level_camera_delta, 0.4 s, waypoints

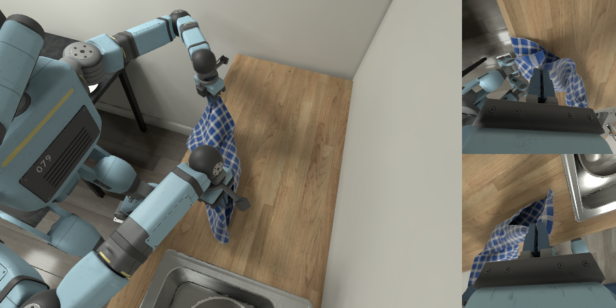R -15 703 307, 17 98 -10, -54 1 -84, 3. L -48 743 723, 13 99 9, 74 -3 -67, 2. Camera 944, 2 84 54, 100 -2 0

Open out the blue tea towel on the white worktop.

R436410521492487488502 L513420561508550494503
